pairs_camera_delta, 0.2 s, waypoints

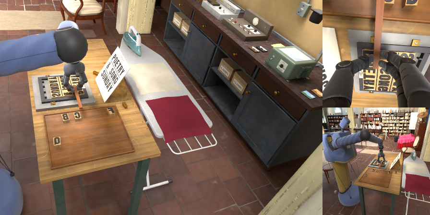R -490 -114 1500, -17 73 66, -90 15 -41, 11, tips 0 -17 176, 15 17 178, -15 17 178. Base. Camera 1917, 18 -74 -64

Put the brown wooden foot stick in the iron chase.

position x=-62 y=-24 z=+12 rotation rx=+0.2 ry=-0.3 rz=+0.3 grip=-11 thumb thumb_x=+0 thumb_y=+18 thumb_z=-8 index index_x=+0 index_y=-15 index_z=-6 middle middle_x=+0 middle_y=-13 middle_z=-5 | base forward=+0 left=+0 turn_left=+0.0
